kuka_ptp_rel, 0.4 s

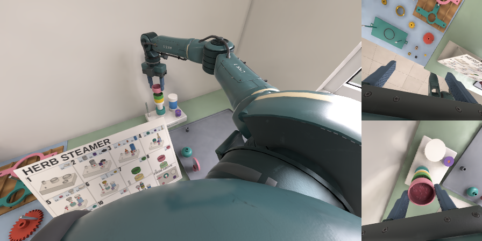R joints 96 39 -98 52 -84 89 -102, 602 -357 240, 1 0 -100, -91 -42 -1, 55. L joints -25 130 36 88 125 -95 21, 438 367 434, 0 0 -100, 0 -100 0, 110. Torso joints 449. Base. Head -43 46. Camera 89 -55 578, 51 -48 -72, -68 -73 0

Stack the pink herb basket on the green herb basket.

R: PTP_REL {A1 -0.68, A2 -0.28, A3 -0.03, A4 -0.46, A5 -0.11, A6 -0.61, A7 -0.18}
R: GRIP(51.0)
L: PTP_REL {A1 -0.11, A2 0.05, A3 0.01, A4 -0.12, A5 0.01, A6 0.02, A7 -0.07}
